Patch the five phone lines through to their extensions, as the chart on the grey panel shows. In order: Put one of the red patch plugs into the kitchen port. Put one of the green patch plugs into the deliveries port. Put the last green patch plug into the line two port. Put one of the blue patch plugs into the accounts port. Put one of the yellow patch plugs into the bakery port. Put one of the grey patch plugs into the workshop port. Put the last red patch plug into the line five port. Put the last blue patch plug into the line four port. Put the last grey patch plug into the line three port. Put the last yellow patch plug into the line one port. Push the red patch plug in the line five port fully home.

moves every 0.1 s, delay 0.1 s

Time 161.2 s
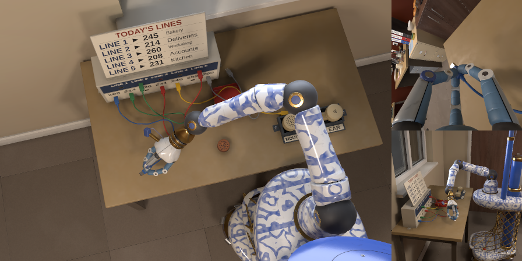C576 R454864314430560461552580530005t500495643i512504646m488504646e570783346

R517492529499529501500t500506497
R517493529500529501500
R516494528501529501500e506476489
R515494528500529501500m524494486
R514492528500529501500
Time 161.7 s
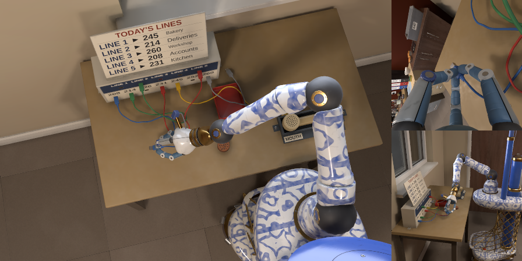C576 R464860332419558504558581497005t500495643i512504646m488504646e577771341

R514490528501530500500
R513488528501530500500
R513488529501529500500i476494486
R513488529500529500500
R513489529501530501500m524495486
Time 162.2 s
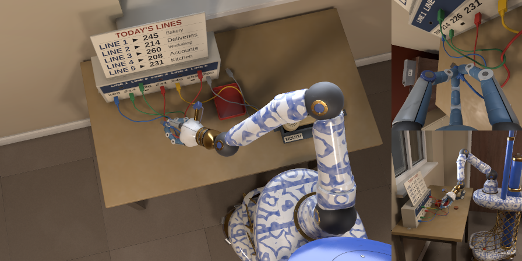C576 R473855349433558546547582467005t500495643i512504646m488504646e571761333

R512491530501530500500
R512493531500529500500i477494486
R510494531501527500500t500505497
R508496530501524500500
R504499527500520500500
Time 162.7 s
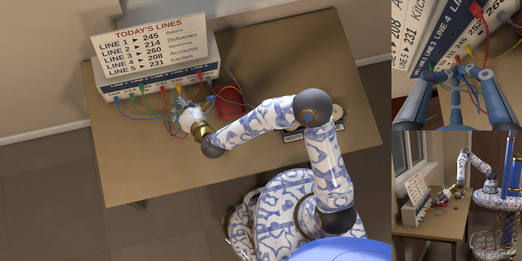C576 R482851367466557575524582448005t500495643i512504646m488504646e562761330

R501501522500515500500i476494486
R500502516501509500500
R499502510501505500500
R499500505
hold
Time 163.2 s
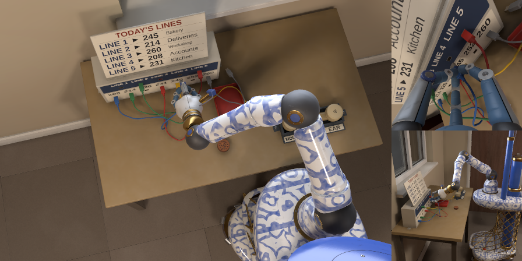C576 R483851377483556581512583445005t500495643i512504646m488504646e558765331

R500500500500500500500t500504498
hold
R499500500
R499500502
R499500504500501500500
R499500505499502500500i476495486
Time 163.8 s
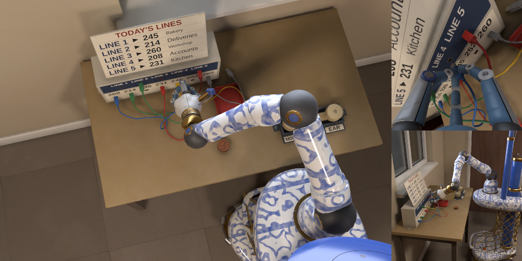C576 R483851378483556581512583445005t500494643i512504646m488504646e558766331

R498500505
R499500505499501499500m525495485
R499500505
R499499505
R499499505
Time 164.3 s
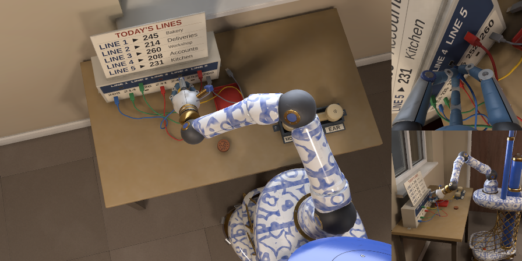C576 R482852380485558580512582443005t500495643i512504646m488504646e557767332

R499499505
R499500505t500503498
R499500505
R499500506i476494485m525495485
R499500506
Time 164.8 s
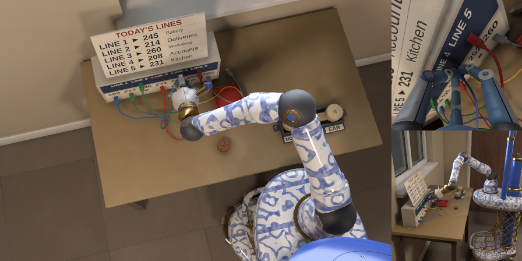C576 R481851382485558580512582443005t500495642i512505646m488504646e557767332

R499500506
R499500506t500502499m525495485
R499500507
R499500508
R500501501500500500500
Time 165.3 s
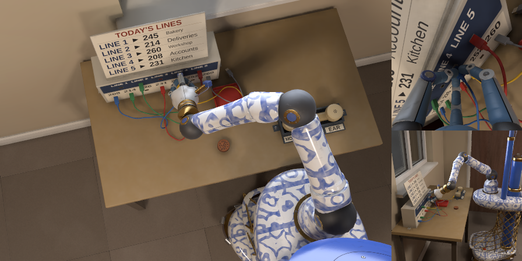C576 R481851383485558580512581443005t500496642i513506645m488505645e557767332

R501501500t500501500i476493486
hold
hold
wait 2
R501500501i481493489m520493488
R501500500t500501500i492498497m508498497
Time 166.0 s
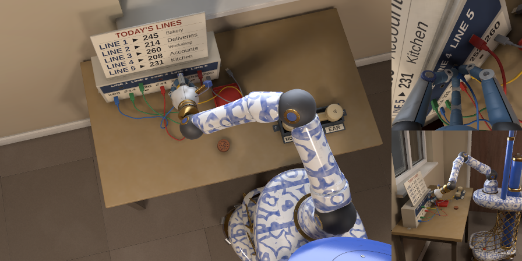C576 R481851383485558580512581443005t500495643i513505645m488505645e557767332

R501500499501501500500t500499500i500501500m500501500
R501500498502500501500t500499500i501501500m499501500
R502501494503499501500t500498500i501501500m499501500
R503501489505499501500t500497502i495500498m506499498
R503500488506499502500t500505498i485494493m517494492
